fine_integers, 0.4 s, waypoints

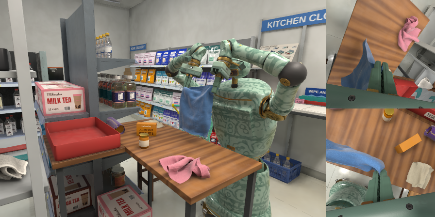R 488 -91 275, 37 -1 -93, 54 -81 22, 2. L 491 113 278, 38 1 -93, 89 26 37, 2. Base. Camera 1198 715 374, -56 -80 -20, -82 57 2
48776,-9126,27455,28272,9017,5431,189,49065,11266,27784,17078,22398,3414,181,0,0,0

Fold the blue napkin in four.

48796,-9151,27438,28268,9020,5431,65,49081,11269,27772,17082,22391,3421,175,1,6,4
